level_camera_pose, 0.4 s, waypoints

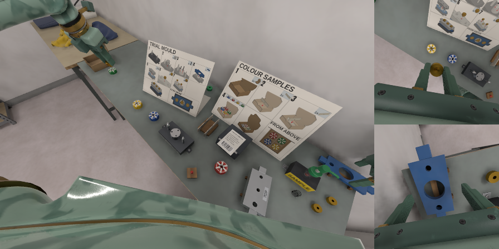R 685 546 130, 0 100 -1, -72 -1 -70, 102. L -308 281 490, 12 95 27, 90 1 -43, 27. Base. Camera 611, 0 83 56, 100 0 0
R671636283500600499428499430102 L423570372512595527590501457027 B500500500

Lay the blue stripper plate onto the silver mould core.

R672646285 L423570372512595527590501457000
